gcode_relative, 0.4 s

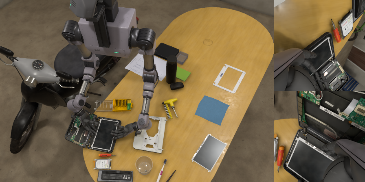R 346 -91 89, 22 94 -26, 13 -29 -95, 96, tips 15 -12 123, 28 125 114, 5 128 120, -18 125 114, -40 102 103. L 345 45 105, 16 -93 33, -27 28 92, 96, tips 15 12 123, 29 -130 111, 5 -99 125, -15 -98 122, -43 -118 90. Base. Camera 1115 486 1695, -57 -18 -80, -23 97 -6

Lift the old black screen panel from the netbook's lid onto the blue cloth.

T1 G91 G1 X0.0 Y-5.9 Z1.3 A4.4 B0.3 C-0.4 S96.0
T1 M100 (middle) 0.0 2.2 -1.4
T1 M100 (ring) 0.0 1.1 -0.4
T2 G91 G1 X-0.5 Y-5.2 Z3.7 A5.5 B0.4 C-0.3 S96.0
